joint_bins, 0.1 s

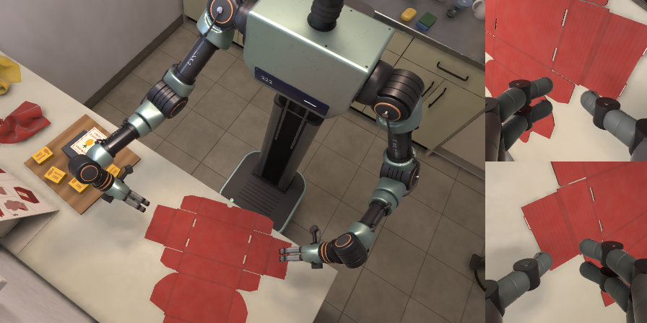R joints 34 16 55 43 -104 -96, 547 -261 145, -15 51 -85, 4 86 51, 24, tips 0 -21 146, 12 20 147, -12 20 147. L joints -9 29 110 56 -79 -49, 428 238 150, 23 -50 -84, -47 70 -55, 24, tips 0 22 145, 12 -20 147, -12 -20 147. Torso joints 860. Base. Camera 715 147 1244, -40 -17 -90, -53 84 8

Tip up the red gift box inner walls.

132 127 121 130 129 126 49 128 128 128 128 128 128 128 128 128 123 136 127 140 134 105 51 128 128 128 128 128 128 128 128 128 128 128 128 128
